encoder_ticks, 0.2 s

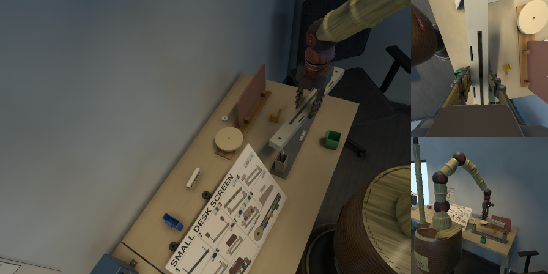R joints 31 -1 33 107 2 41 -112, 426 -227 229, 1 2 -100, 98 -18 0, 41. Torso joints 249. Base. Camera 306 396 929, 43 -42 -80, -83 -52 -18
2396,2034,2425,3262,2066,2518,778,41,249,0,0,2048

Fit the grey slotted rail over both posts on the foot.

2418,2049,2442,3263,2052,2486,666,30,249,0,0,2048
